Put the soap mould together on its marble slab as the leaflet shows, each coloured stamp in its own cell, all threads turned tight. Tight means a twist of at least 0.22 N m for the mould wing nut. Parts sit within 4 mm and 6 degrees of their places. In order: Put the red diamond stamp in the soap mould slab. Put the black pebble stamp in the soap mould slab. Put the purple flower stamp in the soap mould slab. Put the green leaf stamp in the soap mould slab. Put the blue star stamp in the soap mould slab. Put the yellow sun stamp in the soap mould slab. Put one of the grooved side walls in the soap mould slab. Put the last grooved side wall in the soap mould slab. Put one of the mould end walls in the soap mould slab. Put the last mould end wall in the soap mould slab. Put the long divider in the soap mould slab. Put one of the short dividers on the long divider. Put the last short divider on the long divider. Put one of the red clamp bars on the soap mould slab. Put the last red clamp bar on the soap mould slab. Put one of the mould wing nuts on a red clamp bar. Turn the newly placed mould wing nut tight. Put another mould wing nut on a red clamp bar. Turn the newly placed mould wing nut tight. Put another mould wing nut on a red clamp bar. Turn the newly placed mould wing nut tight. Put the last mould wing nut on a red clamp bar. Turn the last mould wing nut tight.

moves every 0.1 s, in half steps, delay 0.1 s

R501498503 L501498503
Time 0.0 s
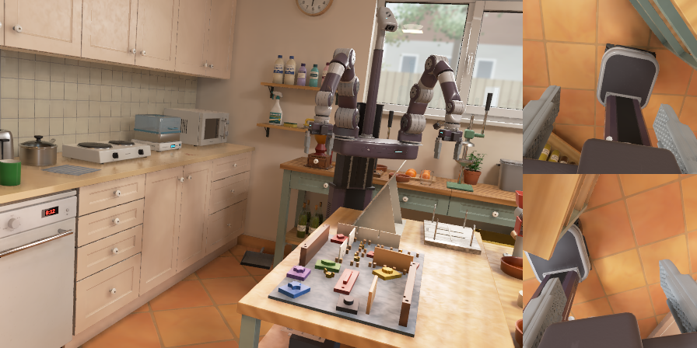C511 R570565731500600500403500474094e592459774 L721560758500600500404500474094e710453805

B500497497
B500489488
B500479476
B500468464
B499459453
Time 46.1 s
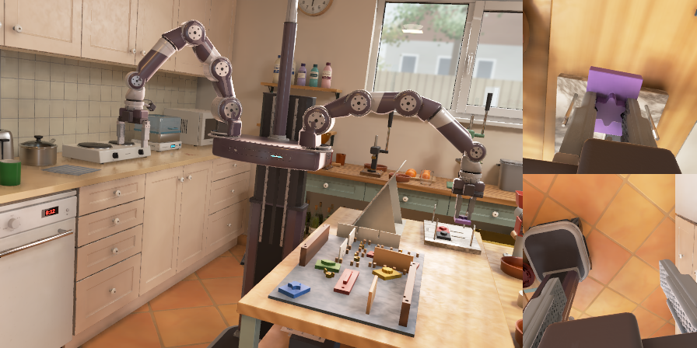C511 R390566661500600501407500537094e434459682 L687596624501600500406501533028e630503642

B450506500
B453505500
B463504500
B479503500
hold
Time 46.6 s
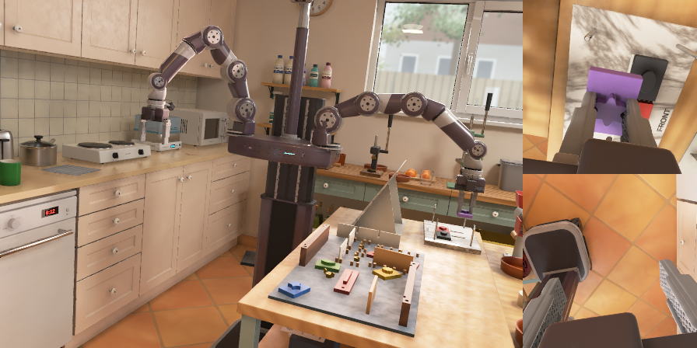C511 R403564685499600500407499537094e446459704 L700596649500600498406500533028e642503665

L492498489
hold
hold
hold
hold
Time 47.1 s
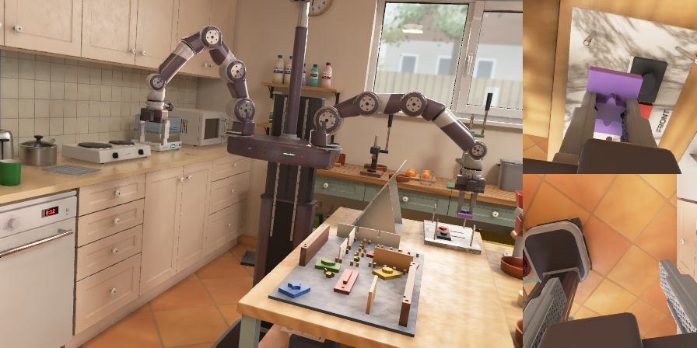C511 R402565683500600501407500537094e446459705 L699596646500600499406500533028e642503665

hold
hold
hold
hold
L499508502
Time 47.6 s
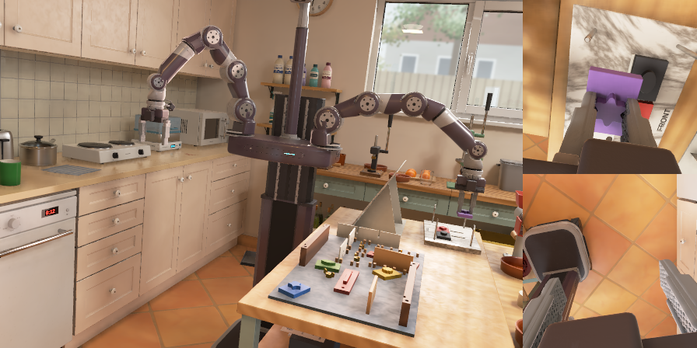C511 R403565683500600501407500537094e446459705 L699596647500600499406500533028e642503665

L498520504
L496536503
L496550503
L497556501
L496554503
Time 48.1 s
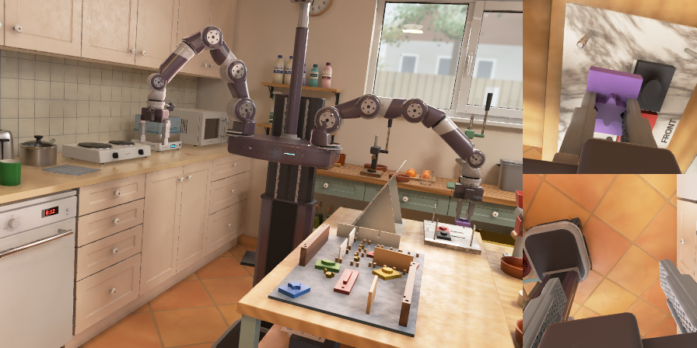C511 R403565684500600501407500537094e446459705 L699608647500600499406500533028e644511665

L498540504
L498524504
L497510501
hold
L497498501
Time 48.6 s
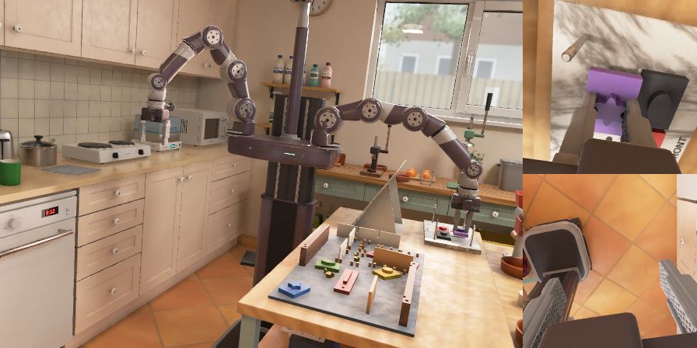C511 R403565684500600501407500537094e446459705 L699615647500600499406500533028e645516664

hold
L499500502
L502510501503498499500
L502520501
L500522500
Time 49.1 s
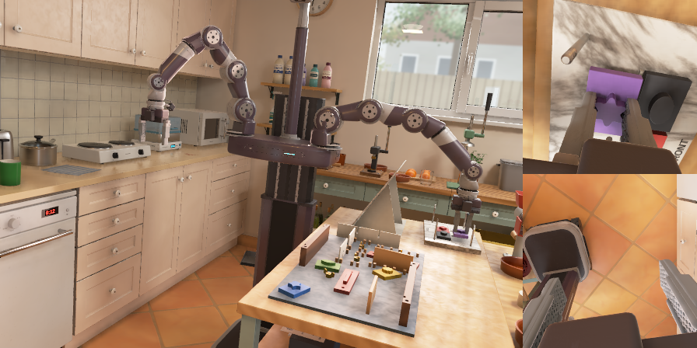C511 R403565684500600501407500537094e446459705 L699617648500600500405500532028e645519664

L500514500
L497508501
L496506503
hold
L498500504
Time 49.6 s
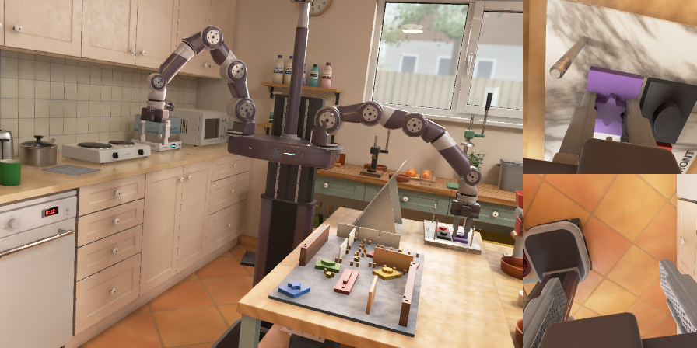C511 R403565684500600501407500537094e446459705 L699620648500600500405500532028e645521664

L499500502
hold
hold
L497500501502500501510
L497500501502500501507
hold
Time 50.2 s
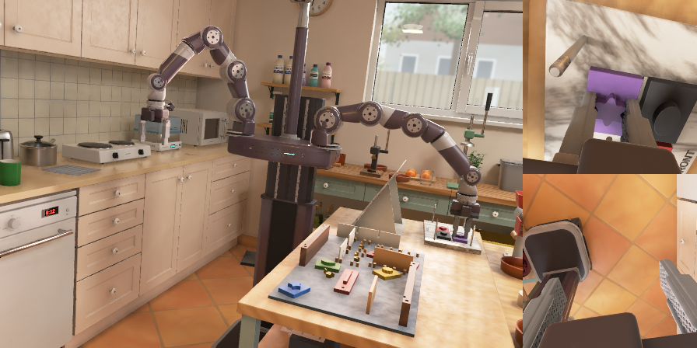C511 R403565684500600501407500537094e446459705 L699620648500600500405500532028e645522664

hold
L499492502
L499478502
L500454500
L497428501
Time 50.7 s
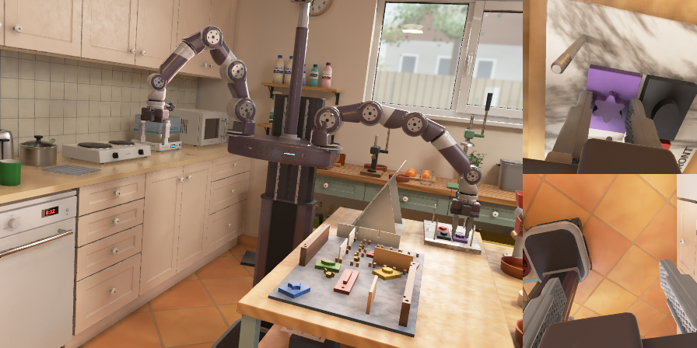C511 R403565684500600501407499537094e446459705 L699618648500600501405500532035e645517664

L487416495498502499500
L470422484500508500500
L446444466499516502500
L418470446499526502500
L397488431501532503500
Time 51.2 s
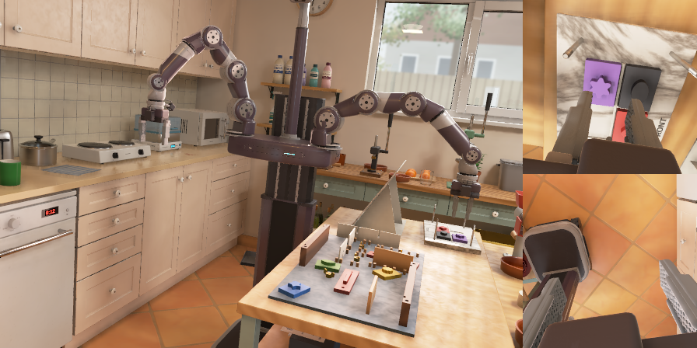C511 R403565684500600501407499537094e446459705 L691600642501600499409501540035e637498660

L386496425501534503500
L383498426499536502500
L383498426499538502500
L384498424499536502500
L384500424499536502500
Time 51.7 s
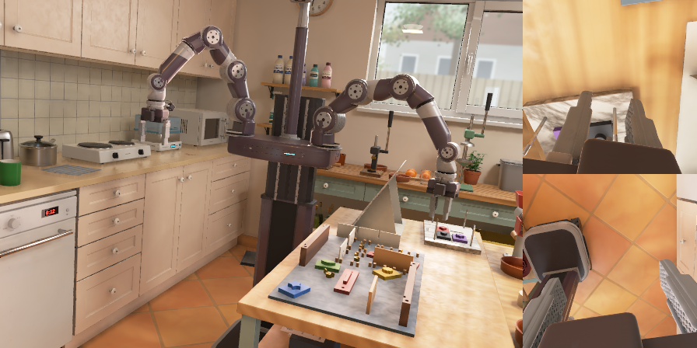C511 R403565683500600501407499537094e446459705 L661599621501600500427501568035e622488647

L386500425499536502500
L386498425501536503500
L386498425501536503500
L386500425499536502500
L386500425499536502500
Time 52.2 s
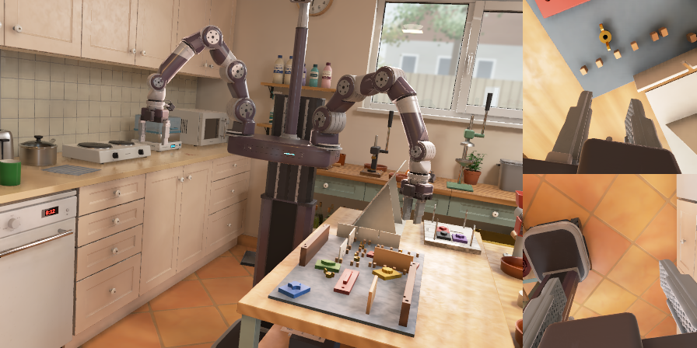C511 R402565683500600501407499537094e446459705 L630599600501600501454500589035e604486633

L387500423499536502500
L387498423498536504500
L386498425498536504500
L386500425499536502500
L385500422499536502500
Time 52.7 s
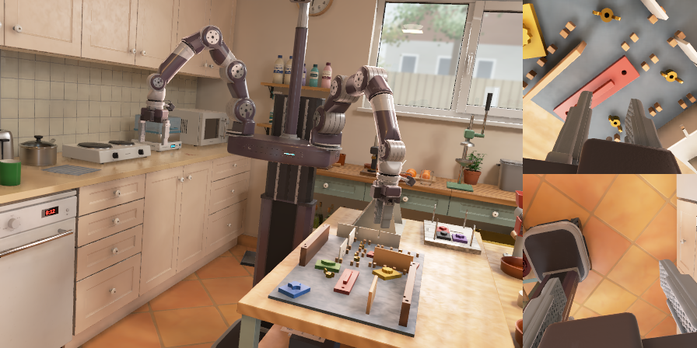C511 R402565683500600501407499537094e446459705 L599599579501600501486499599035e585490622

L385500422498536504500
L387500423498536504500
L396506428499532502500
L411518438499528502500
L435536456496522503500
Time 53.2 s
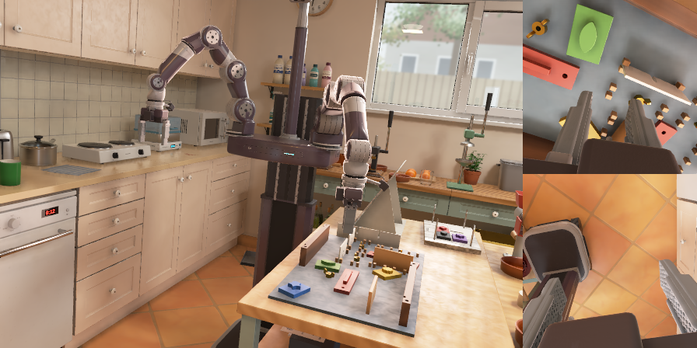C511 R402565683500600501407500537094e446459705 L569600558501600501518499598035e568503613

L462556477496512503500
L485558490497504501500
L496546498
L500528500
hold
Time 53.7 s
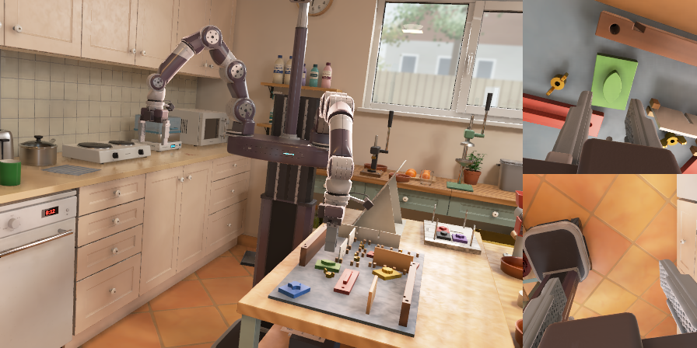C511 R402565683500600501407500537094e446459705 L562613553500600501526499596035e565516610

hold
L501498503
hold
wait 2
L504498502
hold
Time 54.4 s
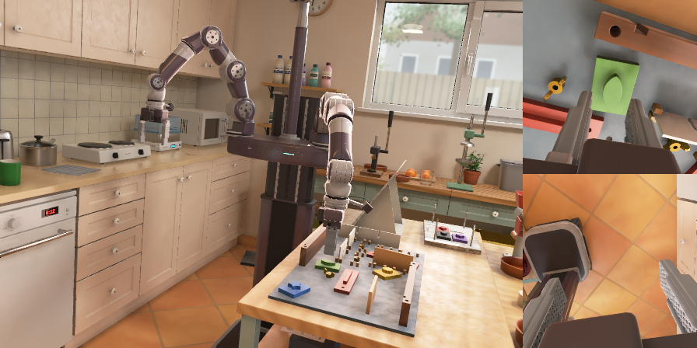C511 R402565683500600501407500537094e446459705 L562614553500600500526500597035e566516610

L503498504
hold
hold
L501506503
L500516504
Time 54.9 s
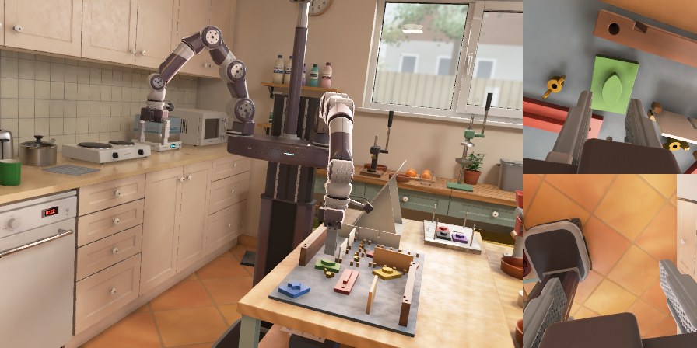C511 R402565683500600501407500537094e446459705 L563614553500600500526500597035e566516610

L498526504501502503500
L498532504
L500530504
L501522503
L501512503
